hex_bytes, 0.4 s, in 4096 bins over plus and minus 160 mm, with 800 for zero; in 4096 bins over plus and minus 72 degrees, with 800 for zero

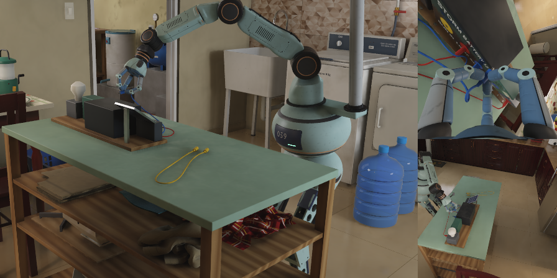R -338 415 2049, -43 79 -44, -89 -28 37, 10, tips 0 -14 132, 9 4 131, -12 7 132. Base. Camera 565, 1 28 96, 100 -3 0

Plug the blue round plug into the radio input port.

8368A18917F083D7BCFFF8007E680D81781880B7DC80E818800800800
